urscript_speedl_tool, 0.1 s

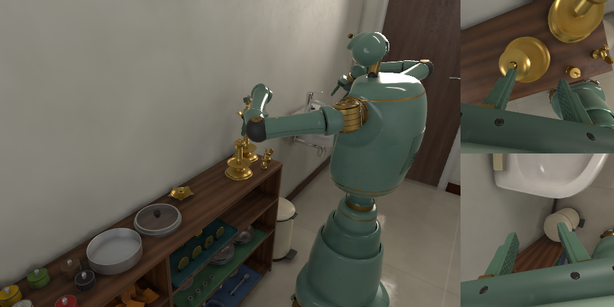R 640 545 1826, -38 86 33, 86 46 -22, 56. L 103 600 1394, -20 96 19, 92 12 36, 58. Base. Camera 1621, 1 45 89, 100 -2 0

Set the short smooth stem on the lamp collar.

speedl(in_tool([0.000, 0.000, 0.000, 0.00, 0.00, 0.00]), a=5) # right
rq_move(125) # right
speedl(in_tool([0.023, 0.165, 0.074, -0.20, -0.31, 1.25]), a=5) # left
rq_move(120) # left
set_base([0.000, 0.000, 0.00])
